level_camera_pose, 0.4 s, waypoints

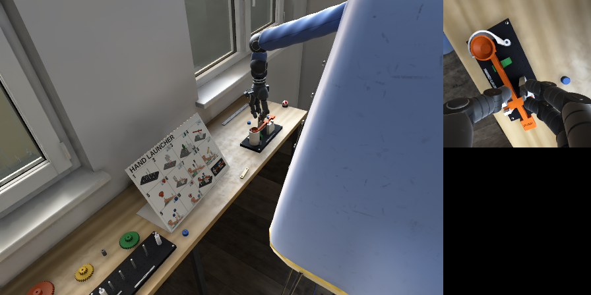R 130 822 1284, 2 100 -5, -42 5 91, 19, tips 0 -21 176, 15 21 178, -15 22 178. Base. Camera 1701, -5 62 78, 100 8 0
R532706571502600495458505591019t500500500i500500500m500500500 B500500500

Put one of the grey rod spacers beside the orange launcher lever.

R524694554496600508434491574025t500496500i500502500m500502500
